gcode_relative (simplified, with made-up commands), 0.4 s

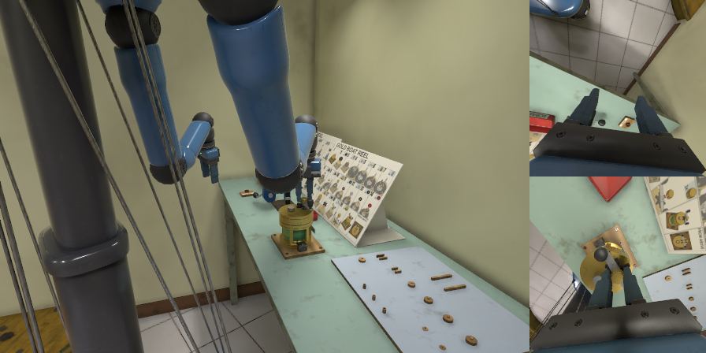R 499 87 165, 0 0 -100, 77 -64 0, 23. L 390 504 162, 11 10 -99, 2 99 10, 64. Base. Camera -166 -581 527, 58 76 -30, 79 -61 -3

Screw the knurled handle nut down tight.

T1 G91 G1 X0.0 Y0.0 Z0.0 A0.0 B0.0 C0.8 S37.8
